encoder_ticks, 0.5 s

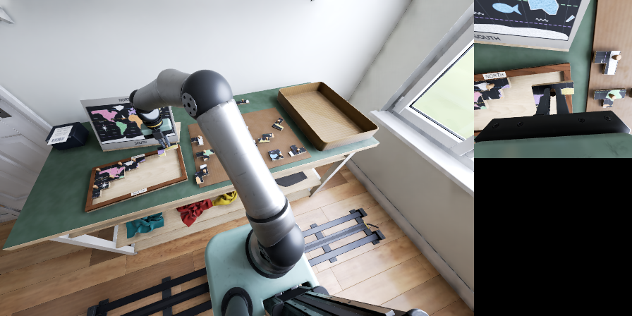R joints -19 40 16 81 -12 61 35, 561 297 85, 0 0 -100, 4 -100 0, 10. Torso joints 468. Base. Camera 3 128 631, 57 -18 -80, -30 -95 0
1829,2499,2233,2965,1915,2747,2447,10,468,0,0,2048

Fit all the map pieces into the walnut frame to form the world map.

1757,2594,2242,2837,1890,2780,2512,0,468,0,0,2048
